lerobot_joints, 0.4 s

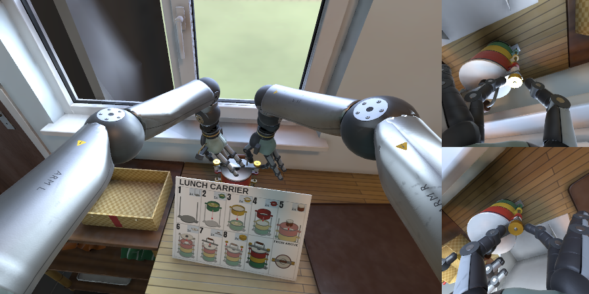R joints 98 1 -129 45 -59 30 -99, 716 -93 989, 8 6 -99, -49 -87 -9, 32, tips 0 -26 144, 23 98 133, 0 24 146, -23 102 130. L joints 89 2 -100 37 -74 7 7, 714 63 990, 12 -9 -99, 50 87 -1, 32, tips 0 26 145, 23 -102 129, 0 -24 147, -23 -102 129. Torso joints 830. Base. Head 4 41. Camera 142 6 1564, 75 5 -66, 7 -100 0
{"right_j1.pos": 97.6, "right_j2.pos": 1.2, "right_j3.pos": -129.0, "right_j4.pos": 45.1, "right_j5.pos": -58.9, "right_j6.pos": 30.5, "right_j7.pos": -98.7, "right_grip.pos": 25, "right_thumb_x.pos": 0.0, "right_thumb_y.pos": -25.6, "right_thumb_z.pos": 144.4, "right_index_x.pos": 23.0, "right_index_y.pos": 98.1, "right_index_z.pos": 133.1, "right_middle_x.pos": 0.0, "right_middle_y.pos": 23.8, "right_middle_z.pos": 146.4, "right_ring_x.pos": -23.0, "right_ring_y.pos": 102.3, "right_ring_z.pos": 129.6, "left_j1.pos": 88.8, "left_j2.pos": 1.7, "left_j3.pos": -100.2, "left_j4.pos": 36.8, "left_j5.pos": -74.1, "left_j6.pos": 7.1, "left_j7.pos": 6.9, "left_grip.pos": 25, "left_thumb_x.pos": 0.0, "left_thumb_y.pos": 25.6, "left_thumb_z.pos": 144.8, "left_index_x.pos": 23.0, "left_index_y.pos": -102.4, "left_index_z.pos": 129.2, "left_middle_x.pos": 0.0, "left_middle_y.pos": -24.1, "left_middle_z.pos": 146.8, "left_ring_x.pos": -23.0, "left_ring_y.pos": -102.5, "left_ring_z.pos": 129.2, "t1.pos": 829.5, "forward.pos": 0.0, "left.pos": 0.0, "turn_left.pos": 0.0, "pan.pos": 4.0, "tilt.pos": 40.9}

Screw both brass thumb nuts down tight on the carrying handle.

{"right_j1.pos": 97.6, "right_j2.pos": 1.5, "right_j3.pos": -129.2, "right_j4.pos": 45.2, "right_j5.pos": -58.7, "right_j6.pos": 30.6, "right_j7.pos": -99.2, "right_grip.pos": 16, "right_thumb_x.pos": 0.0, "right_thumb_y.pos": -19.8, "right_thumb_z.pos": 144.4, "right_index_x.pos": 23.0, "right_index_y.pos": 102.7, "right_index_z.pos": 128.4, "right_middle_x.pos": 0.0, "right_middle_y.pos": 16.1, "right_middle_z.pos": 146.4, "right_ring_x.pos": -23.0, "right_ring_y.pos": 102.2, "right_ring_z.pos": 129.8, "left_j1.pos": 88.7, "left_j2.pos": 1.6, "left_j3.pos": -99.9, "left_j4.pos": 36.9, "left_j5.pos": -74.2, "left_j6.pos": 6.7, "left_j7.pos": 8.0, "left_grip.pos": 8, "left_thumb_x.pos": 0.0, "left_thumb_y.pos": 20.6, "left_thumb_z.pos": 144.7, "left_index_x.pos": 23.0, "left_index_y.pos": -102.5, "left_index_z.pos": 129.0, "left_middle_x.pos": 0.0, "left_middle_y.pos": -15.8, "left_middle_z.pos": 146.8, "left_ring_x.pos": -23.0, "left_ring_y.pos": -102.7, "left_ring_z.pos": 128.9, "t1.pos": 829.5, "forward.pos": 0.0, "left.pos": 0.0, "turn_left.pos": 0.0, "pan.pos": 3.9, "tilt.pos": 41.0}
